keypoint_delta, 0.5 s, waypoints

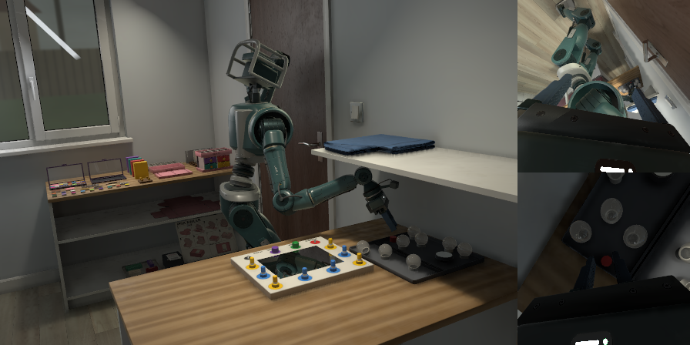R 449 555 1552, 47 87 -17, -33 -1 -94, 31. L -2 200 2411, 22 81 -54, 89 -40 -23, 110. Base. Camera 618, -1 21 98, 100 6 0

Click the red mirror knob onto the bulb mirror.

R514506522490499442451499467 L500500500 B500500500
